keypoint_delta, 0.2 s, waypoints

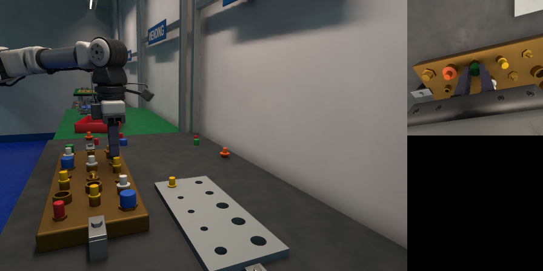R -212 186 620, 1 100 -1, 40 -1 -91, 19. Base. Camera 256, 1 23 97, 100 -3 0

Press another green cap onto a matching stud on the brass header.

R500521500508499483493499517 B500500500
